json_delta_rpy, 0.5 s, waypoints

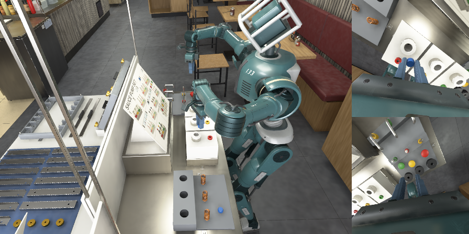R 363 -319 262, 0 0 -100, -34 -94 0, 27. L 347 139 203, 0 1 -100, 37 -93 -1, 21. Base. Camera 418 992 913, 4 -79 -61, -100 0 -6

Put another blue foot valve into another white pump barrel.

{"right": {"position": {"x": 0.1, "y": 0.0, "z": -0.1}, "rotation": {"roll": 0.1, "pitch": 0.0, "yaw": 0.0}}, "left": {"position": {"x": 18.3, "y": -92.7, "z": -6.5}, "rotation": {"roll": -0.3, "pitch": -0.1, "yaw": -0.1}, "grip": 0.00}}
